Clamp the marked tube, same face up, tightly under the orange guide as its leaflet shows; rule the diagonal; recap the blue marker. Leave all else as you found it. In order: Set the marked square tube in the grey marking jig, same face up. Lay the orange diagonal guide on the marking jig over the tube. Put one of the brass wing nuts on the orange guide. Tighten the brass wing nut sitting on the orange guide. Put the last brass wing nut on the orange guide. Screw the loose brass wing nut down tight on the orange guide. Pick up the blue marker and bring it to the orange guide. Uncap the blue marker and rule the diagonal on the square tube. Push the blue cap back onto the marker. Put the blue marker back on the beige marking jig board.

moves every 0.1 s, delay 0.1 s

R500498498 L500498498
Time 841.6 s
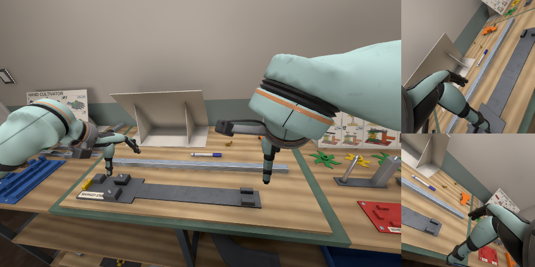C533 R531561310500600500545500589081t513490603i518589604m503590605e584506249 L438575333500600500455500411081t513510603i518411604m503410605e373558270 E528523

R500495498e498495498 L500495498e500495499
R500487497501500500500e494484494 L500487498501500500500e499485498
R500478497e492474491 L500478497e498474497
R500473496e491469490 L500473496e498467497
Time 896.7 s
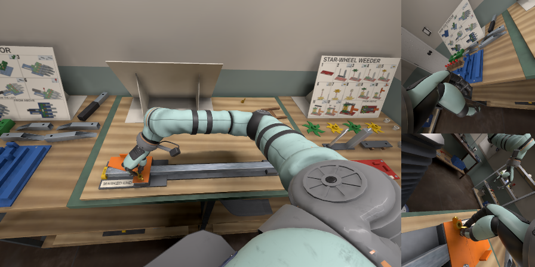C548 R456620310489599504422494437000t513536604i515547606m505538553e550583333 L381601260500600500570500428032t513483605i518439606m503438606e381564171 E467544

R504498501500511500500
R503496501501505500500
R502496500501502500500
R502496500500501500500
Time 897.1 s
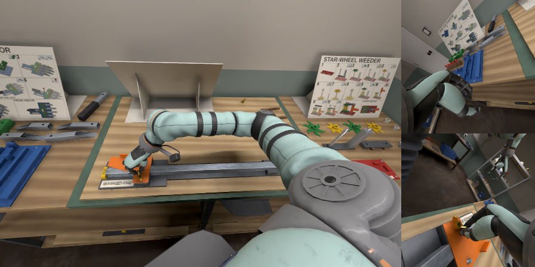C548 R457619310490599506413494452000t514536604i515547606m505538553e552583332 L381601260500600500570500428032t513483605i518439606m503438606e381564171 E467544

hold
hold
R502498499
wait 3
R501498499
hold
R502498500
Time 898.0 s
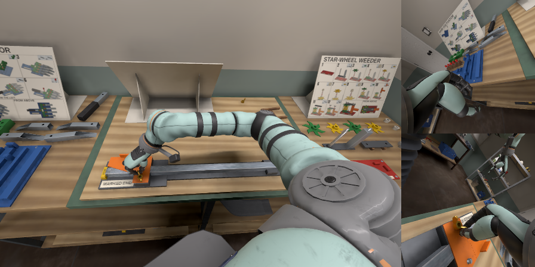C548 R457619310490599506412494452000t514535605i515547606m505538553e552583332 L381601260500600500570500428032t513483605i518439606m503438606e381564170 E467544

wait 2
Rt501505499i500494498
Rt500499500i500501500
hold
Rt500498500i500501500
Rt500498500i500501500
R501499499t500496500i500503500
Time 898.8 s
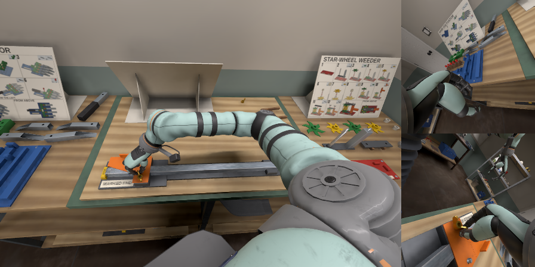C548 R457619310490599506412494452000t514534605i514549606m505538553e552583332 L381601260500600500570500428032t513483605i518439606m503438606e381564171 E467544

Rt500490500i500509499m500500503
Rt500485500i499513499m500500504
Rt500484499i499514499m500500505
Ri499509500m500500505
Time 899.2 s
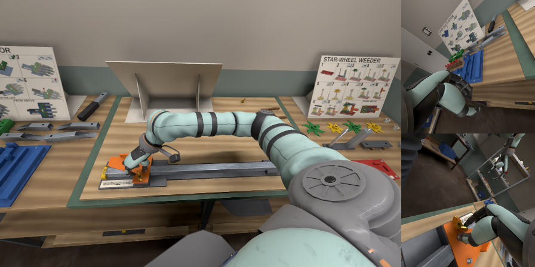C548 R457619310490599506412494452012t513523605i514559605m505537556e552583332 L381601260500600500570500428032t513483605i518439606m503438606e381564171 E467544

Rt499493500i499504500m500500505
Rm500499504
hold
hold
R505498500499500499500m500500501
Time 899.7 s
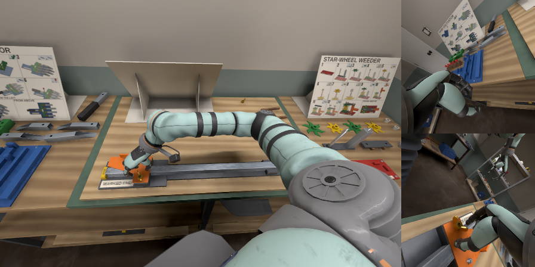C548 R457619310490599506412494452025t513514605i513565605m505537561e552583332 L381601260500600500570500428032t513483605i518439606m503438606e381564171 E467544

R510498501497500496500
R511499505497496494500
R508499509497490493500
R507498511497487495500
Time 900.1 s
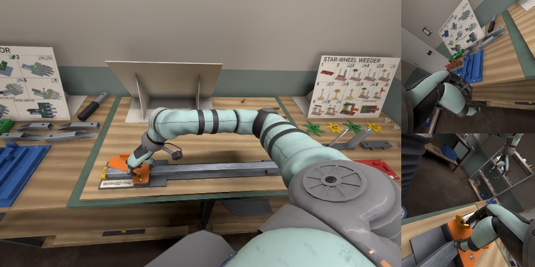C548 R460620311496600503413497450025t513514605i513565605m505537562e553581333 L381601260500600500570500428032t513483605i518439606m503438606e381564171 E467544

R510498510499487498500
R515498506500487500500i500496500
R518498499500486500500i500494500
R515499491500486500500i501492500
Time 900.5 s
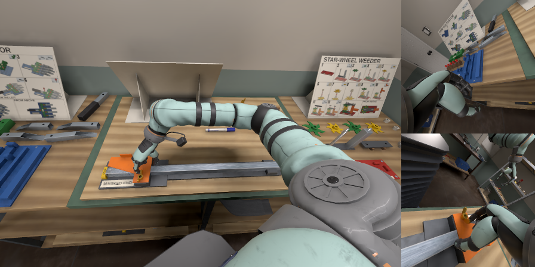C548 R465619315500600500425500434027t513514605i512570605m505537562e553578334 L382601260501600500570500428032t513483605i518439606m503438606e381564171 E467544

R508499484500486500500i502492500
R499499482500486499500i502493500
R489500483500486499500i502498500
R481500489500486500500i501502500
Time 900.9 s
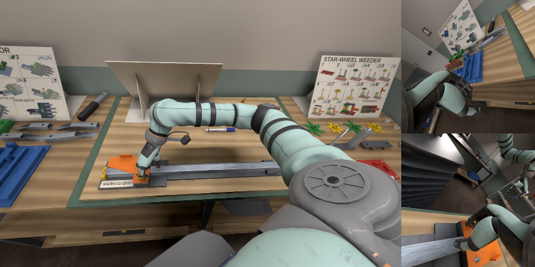C548 R467619311500600500438500422023t513514605i512561605m505537562e551578334 L381601260500600500570500428032t513483605i518439606m503438606e381564170 E467544

R477499498500486500500i500505500
R480499507500489500500i499506500
R486499514i499506500
R495499519
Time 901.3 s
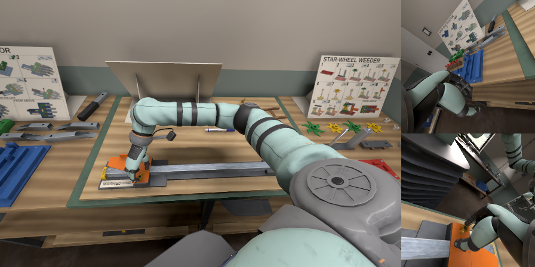C548 R459620309501600499457500410023t513514605i514562605m505537562e538578334 L381601260500600500570500428032t513483605i518439606m503438606e381564171 E467544

R505499520i499501500
R514499515
R520499508i499496500
R521499499i499494500
